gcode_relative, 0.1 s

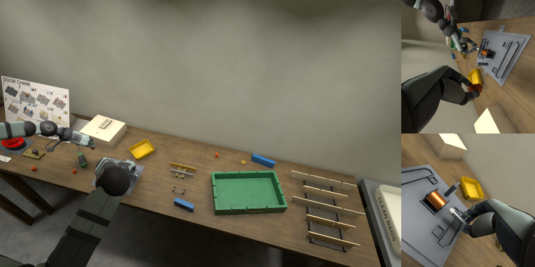R 595 -81 57, 0 1 -100, 100 2 0, 6, tips 13 30 104, 20 48 106, 5 49 105, -8 36 46. L 641 129 149, 48 -4 -88, 2 100 -4, 4, tips 15 -27 105, 14 -50 106, 5 -38 53, -8 -36 47. Base. Camera 122 -534 972, 67 15 -72, 26 -96 5

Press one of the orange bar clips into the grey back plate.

T1 G91 G1 X0.0 Y0.0 Z0.0 A0.0 B0.0 C0.0 S0.0
T2 G91 G1 X0.5 Y0.0 Z-0.1 A0.0 B0.0 C0.0 S0.0
